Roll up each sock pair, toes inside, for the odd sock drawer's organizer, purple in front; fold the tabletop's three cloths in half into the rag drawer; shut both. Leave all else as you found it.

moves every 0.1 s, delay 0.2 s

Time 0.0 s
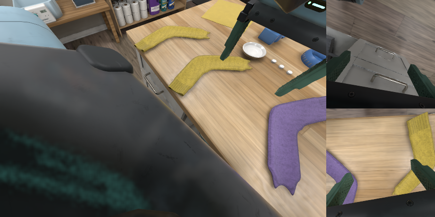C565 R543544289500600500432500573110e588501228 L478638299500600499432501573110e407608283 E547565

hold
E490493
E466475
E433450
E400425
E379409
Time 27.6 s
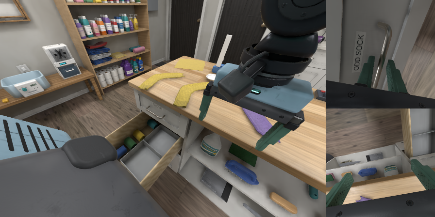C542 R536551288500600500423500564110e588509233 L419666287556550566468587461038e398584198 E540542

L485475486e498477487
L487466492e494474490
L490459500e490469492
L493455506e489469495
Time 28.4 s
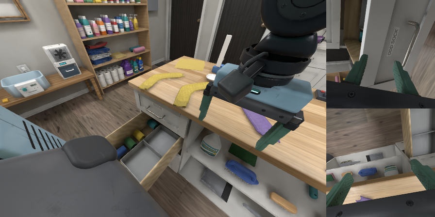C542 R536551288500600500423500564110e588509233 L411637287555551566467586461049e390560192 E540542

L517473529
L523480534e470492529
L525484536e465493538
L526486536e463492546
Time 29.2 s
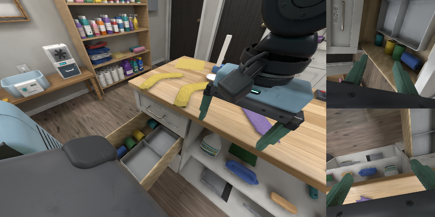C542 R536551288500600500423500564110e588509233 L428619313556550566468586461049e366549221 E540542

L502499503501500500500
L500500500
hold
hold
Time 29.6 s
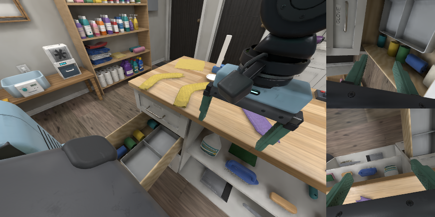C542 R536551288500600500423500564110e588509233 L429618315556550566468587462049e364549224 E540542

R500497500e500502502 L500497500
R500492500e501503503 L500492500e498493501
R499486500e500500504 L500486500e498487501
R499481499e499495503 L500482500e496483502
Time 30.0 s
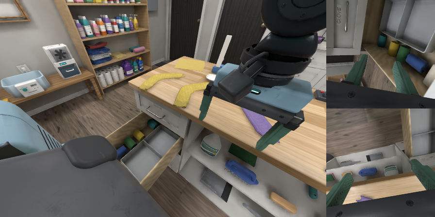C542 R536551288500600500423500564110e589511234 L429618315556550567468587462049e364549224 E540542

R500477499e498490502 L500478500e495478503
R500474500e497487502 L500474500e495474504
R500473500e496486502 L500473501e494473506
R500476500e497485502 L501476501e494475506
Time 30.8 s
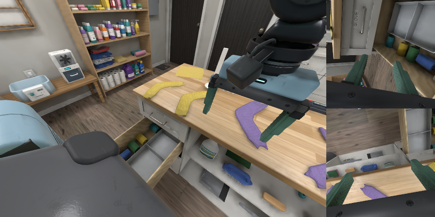C542 R539549291501600501423500564110e589518239 L433616319556550566468587462049e363546232 E540542

R500477500e496482499 L500476500e493471511
R500477500e496481499 L501476501e494473509
R500479500e496483499 L500480500e495480505
R500479499e496483499 L500479500500500499500e496483500
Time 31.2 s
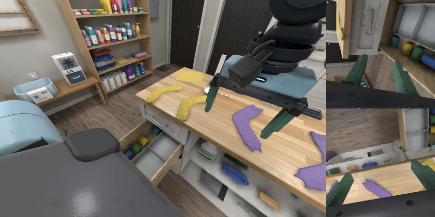C542 R541549294501600501423500564110e590521241 L435616322556549567468587463049e363545237 E540542

R499479499e496481498 L500479500e497486497
R500481500e496483498 L500481500e497489497
R500479500e495483498 L500479500e496488495
R500478500e494482497 L500478501e496489495
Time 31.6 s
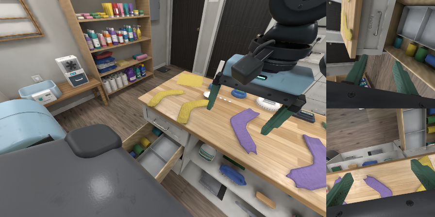C542 R543550296501600501423500564110e591524243 L437617324556549567469587462049e364549240 E540542

R500482500e494484497 L501478501501500500500e496491495
R500486500e494488497 L502477502503500498500e496493496
R501490501e494490496 L503479503503500498500e495496497
R501496501499500500500e495498498 L502487502e496498499
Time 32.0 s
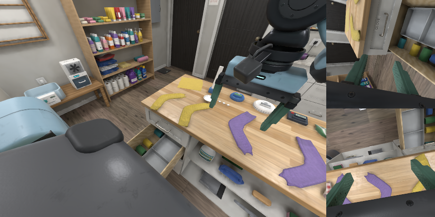C542 R547553301501600501423500564110e592527246 L441618330557547568470588464049e366555242 E540542

R501502501499500501500e498505501
L500500500500500500500
hold
R499497499 L500498500
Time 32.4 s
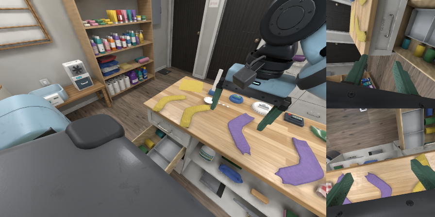C542 R550557304500600500423500564110e593532248 L444620332557546568470589465049e367559245 E540542

hold
hold
R500501501
R500504502501501502500
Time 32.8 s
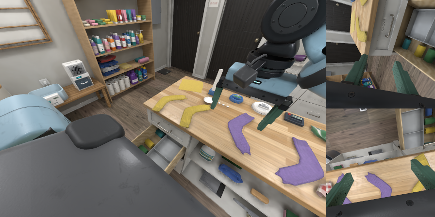C542 R549556304500600500423500564110e593532248 L444620333557545569471589465049e367559244 E540542

R500507504502503505500
R501509506503504508500
R501512507504504509500
R501515509505505511500
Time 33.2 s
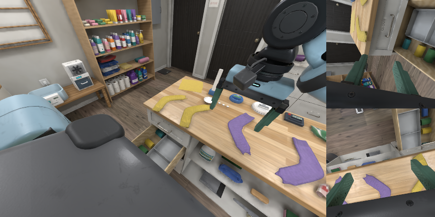C542 R549559306493600503425493566110e595535248 L444620333557545569471589465049e367559244 E540542

R501517510506507513500
R503519511506509515500
R504520512507510516500
R505521512507511517500
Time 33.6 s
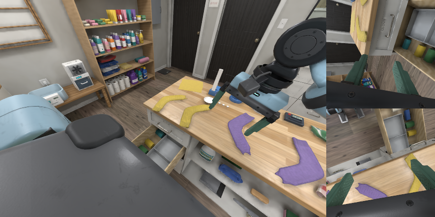C542 R550565309478597511434477571110e599543245 L444620333557545569471589465049e367559244 E540542

R507522512508513518500
R510523511508515519500
R513523511508516520500
R516523509508517520500
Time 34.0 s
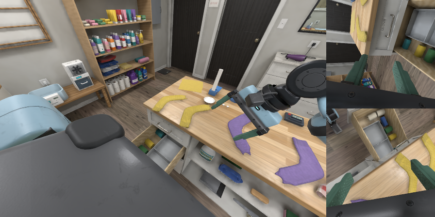C542 R553576315454584530460451578110e607562235 L444619332557545569471589465049e367559244 E540542

R520524507508518519500e510537464
R524525504508520518500
R526523500508520518500
R529525496508520517500
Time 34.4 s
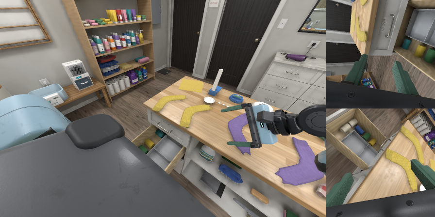C542 R562586319444564553499436577110e611579220 L444620333557545569471589465049e367559244 E540542

R532524492508521516500e501531452
R533523488508521515500e499526451
R534523483508520514500e497523450
R534521479508519512500e495518451
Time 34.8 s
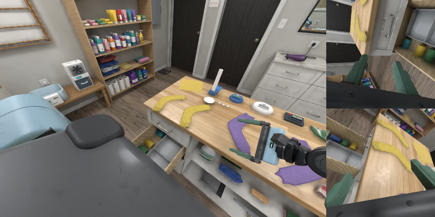C542 R575597315450542576538432563110e611593200 L444619333557545569471589465049e367559244 E540542

R533519475507519510500e494514451
R531516473507518509500e493509453
R528515471507516508500e492505455
R526512469507515507500e493501457
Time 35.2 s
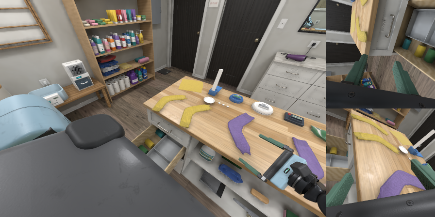C542 R588604307466528590561434544110e609598184 L444619333557545569471589465049e367559244 E540542

R522509468507513506500e493498460
R519507468507512504500e493496463
R516503470506511503500e494493467
R512502472506509503500e495492471
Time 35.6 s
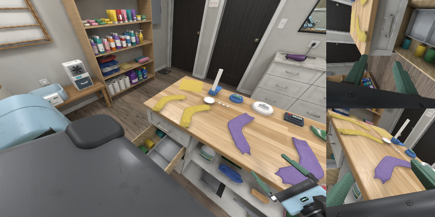C542 R598608293484515597575438522110e606599165 L444619333557545569471589465049e367559244 E540542

R510500474506507503500e495491474
R508499477505506502500e496491478
R506498479504505501500e497491481
R505498483504504501500e498491485
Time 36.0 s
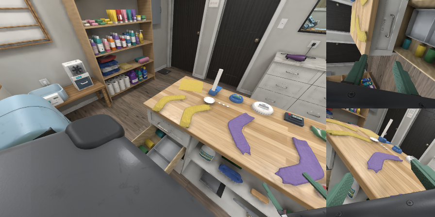C542 R604609280497506600580440506110e604594149 L444619333557545569471589465049e367559244 E540542

R502498486504503501500
R502497489503502501500
R501499492
R501499495501501500500
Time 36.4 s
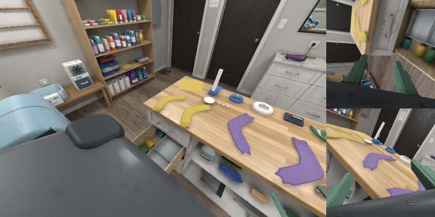C542 R605608274502500600581441499110e603591144 L444620333557545569471589465049e367559244 E540542

hold
hold
hold
hold
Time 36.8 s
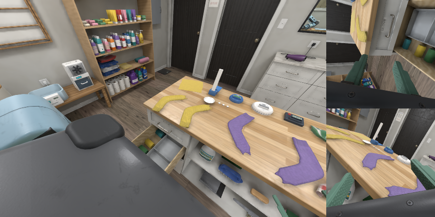C542 R606608272502500600581442498110e603590142 L444620333557545569471589465049e367559244 E540542

hold
L501500500
L503499500501501499500
L506499500502502499500
L508499499503503499500
L511498499503505499500
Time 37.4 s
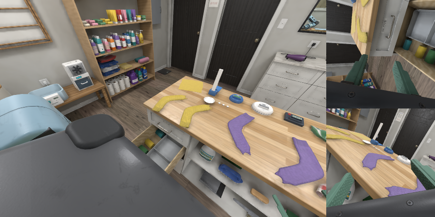C542 R606608272502500600581442498110e603590142 L445619333558544568471590467049e367560244 E540542

L514497499504506499500
L518496498506506498500
L520495497507507497500
L522494497507508497500
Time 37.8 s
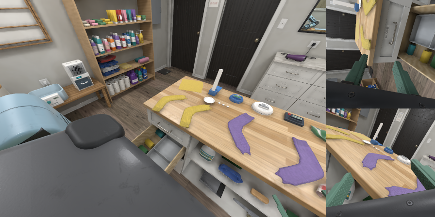C542 R606608272502500600581442498110e603590142 L451618332565538566471592476049e368565245 E540542

L524493497508509498500
L527492496510510498500
L529491494511511497500
L531489493512511496500
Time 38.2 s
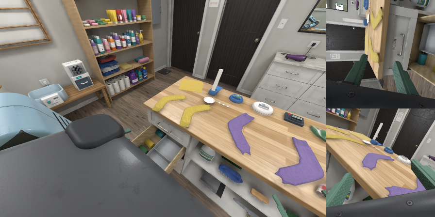C542 R606608272502500600581442498110e603590142 L462615331574527561472596492049e370573247 E540542

L533487492513512496500
L535485490515513496500e509524512
L536484488516513496500e511525513
L536482486517513495500e514526514
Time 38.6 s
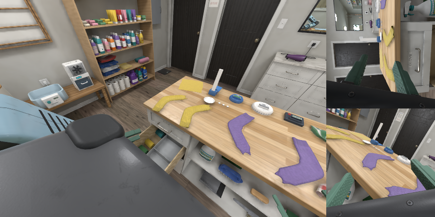C542 R606608272502500600581442498110e603590142 L477610327586511550478596516049e374584250 E540542

L537480483519514495500e515526515
L537479481521514495500e516526517
L536479479522514494500e518526519
L535478476523515493500
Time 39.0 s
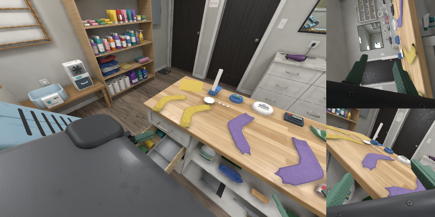C542 R606608272502499600581441498110e603590143 L491603321593495535489590542049e379593255 E540542

L535476473524515493500
L533477471525514493500e522522525
L530478468527514492500e523520527
L528479465529515491500e525519528
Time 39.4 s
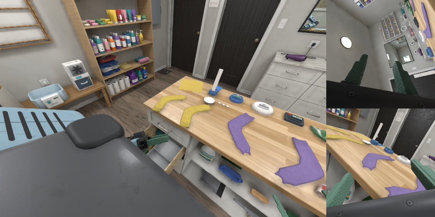C542 R606608272502500600581442498110e603590142 L508591309597475506513566574049e390607266 E540542

L525480464529515491500e526516529
L522482463529514491500e527514530
L519486462530514490500e528511531
L516489462531515489500e529509533
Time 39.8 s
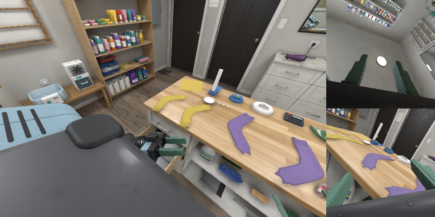C542 R606608272502499600581441498110e603590143 L519583295591467476535531588049e399613275 E540542

L513492463532514488500e530505533
L510497464532514488500e530503533
L507500465532515488500e530500534
L505505468532515488500e530497534
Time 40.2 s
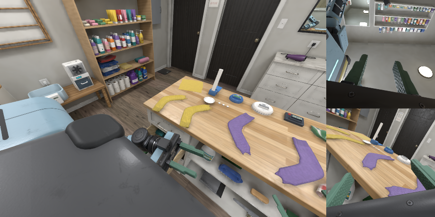C542 R606608272502500600581442498110e603590142 L526579279577471443554482582049e411617288 E540542

L503508472532515487500e530493533
L501512477531515488500e529491532
L500515481531515488500e528488531
L499517485531516488500e528485531
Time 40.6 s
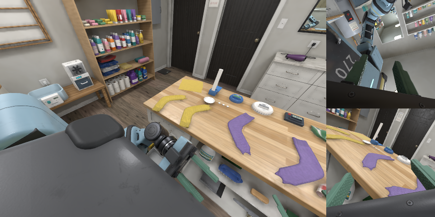C542 R606608272502499600581441498110e603590142 L528581264555496416561434544049e427615306 E540542

L498518490530516489500e527483529
L498520496529515490500e525482527
L498521501528515491500e524480526
L498521505528516491500e523477525
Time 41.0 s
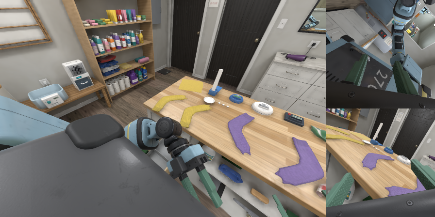C542 R606608272502500600581442498110e603590142 L527590259536528411552415494049e439608318 E540542

L497520510527516492500e521476522
L497518514526515493500e520476521
L498516518525514494500e518476519
L499515521525514495500e517475518
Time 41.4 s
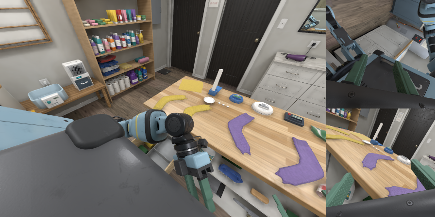C542 R606608272502499600581441498110e603590142 L526598262523556420537419454049e446601326 E540542

L499512523524514496500e516474516
L499511525522513498500e514475514
L499508526521512498500e512475512
L499505526520511499500e510476511
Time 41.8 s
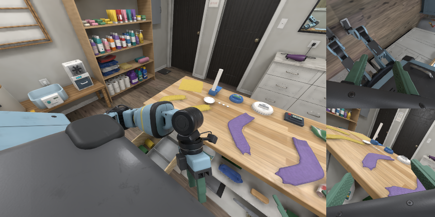C542 R606608272502500600581442498110e603590142 L525604271513580441518440422049e453590334 E540542

L499503526519510499500e510477510
L499501525517509500500e508479508
L499500525516508501500e507480507
L500498523514507501500e506481506
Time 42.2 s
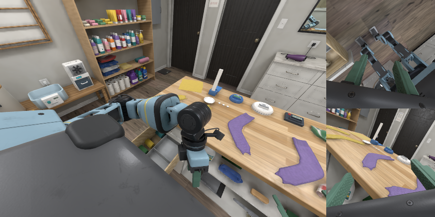C542 R606608272502500600581442498110e603590142 L525606282507594465503465406049e458580339 E540542

L500498521513506501500e505484505
L499497519512506501500e505485505
L499497517510505501500e504486504
L499497515508504501500e502489503
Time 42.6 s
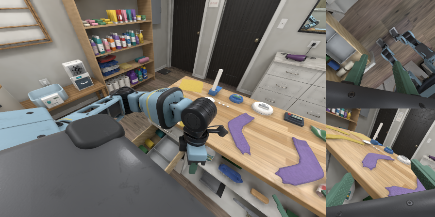C542 R606608272502499600581441498110e603590142 L525605293502599487492488401049e461570342 E540542

L500496513507503501500e502490502
L499498509506502501500e502493501
L500498506504502500500e502495501
L500498504502501500500
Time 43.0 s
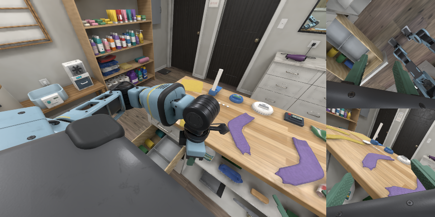C542 R606608272502500600581442498110e603590142 L524604299500600498487498401049e462566343 E540542

hold
hold
hold
R500498500501500503500
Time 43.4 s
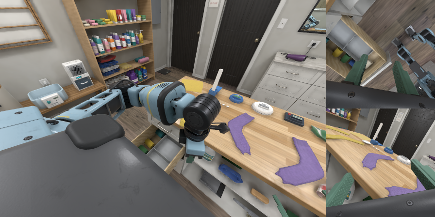C542 R606607272502499600581442498110e603590142 L524604300500600500486500401049e462565343 E540542

R499496500501500506491
R499492501503499510500
R499489501504499514492
R500487501504500516500
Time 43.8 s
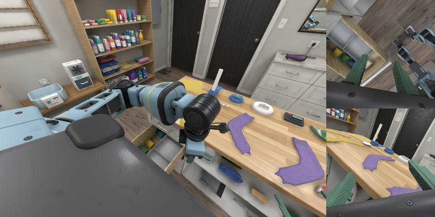C542 R605606272502497600586449497101e604589143 L524604300500600500486500401049e462565343 E540542

R499487502504499517493
R499486502505499517500
R499486501505499517493
R499486501505499518500
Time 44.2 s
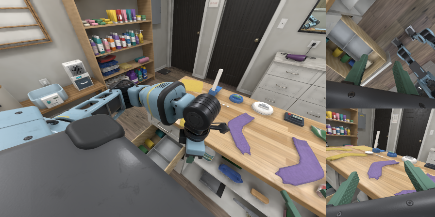C542 R605600273502492600596472496087e606587143 L524604300500600500486500401049e462565343 E540542

R500486501505499518493
R500487501505500517500
R500487502505500517493
R499486502505499517500
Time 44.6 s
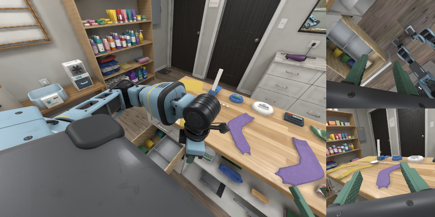C542 R605594273504485599600499496073e606586144 L524604300500600500486500401049e462565343 E540542

R499486501505499517493
R500487501504499517500
R500488501504499517494
R500487501505499517500
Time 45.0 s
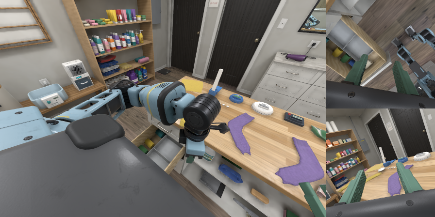C542 R604589274506480598598522498059e606587144 L524604300500600500486500401049e462565343 E540542

R500488501504500515497
R499491501503500511500
R499495501502500507500
R500498500501500503500
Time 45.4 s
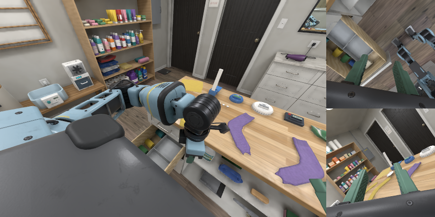C542 R604583274510476597589546502050e605589145 L524604300500600500486500401049e462565343 E540542

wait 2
R500500500500500500500
hold
B502496500
B505490500
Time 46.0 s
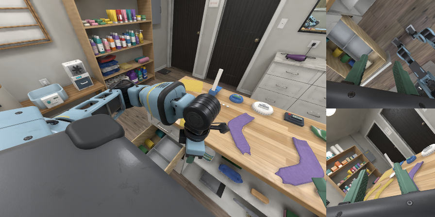C542 R604583274511476596587549502050e605589145 L524604300500600500486500401049e462565343 E540542

B508483500
B511477500
B513472500
B514468500
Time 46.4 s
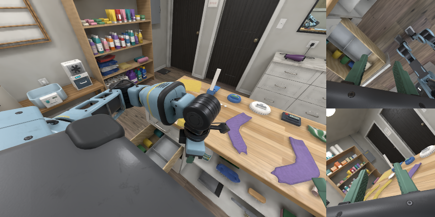C542 R604583274511476596587548502050e605589145 L524604300501600500486500401049e462565343 E540542

B515467500
B515467500
B514469500
B513471500
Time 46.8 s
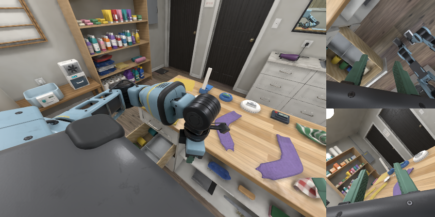C542 R604583274511476596587549502050e604589145 L524604300500600500486500401049e462565343 E540542

B511476499
B509482499
B505489500
B503495501
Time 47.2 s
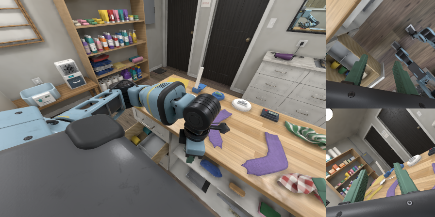C542 R604583274511476596587549502050e604589145 L524604300500600500486500401049e461565343 E540542

B508497500
B521494500
B535489500
L505502503500500501500 B547485500
